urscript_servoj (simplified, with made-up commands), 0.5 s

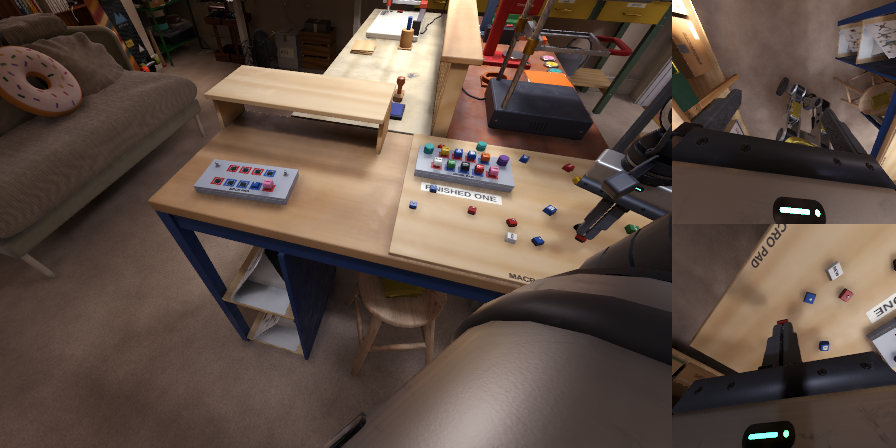R joints 99 134 -100 114 -97 89 -117, 123 -567 75, 0 -1 -100, 99 13 0, 2. L joints 152 77 -115 118 -60 115 -118, 290 340 315, 0 0 -100, 30 -96 0, 110. Torso joints 419. Base. Head -34 49. Camera 104 -44 440, 55 -37 -75, -56 -83 0
right: servoj([1.7230, 2.3444, -1.7443, 1.9873, -1.6998, 1.5539, -2.0493])
right: rq_move(250)
left: servoj([2.6541, 1.3468, -2.0033, 2.0639, -1.0507, 2.0117, -2.0589])
left: rq_move(0)
set_torso([0.419])
set_base([0.000, 0.000, 0.0000])
set_head([-0.6000, 0.8487])

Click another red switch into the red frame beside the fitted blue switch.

right: servoj([1.7466, 2.2172, -1.7280, 2.2544, -1.6664, 1.6267, -1.6593])
right: rq_move(255)
left: servoj([2.6545, 1.3480, -2.0031, 2.0656, -1.0508, 2.0115, -2.0582])
set_base([0.000, 0.000, -0.0002])
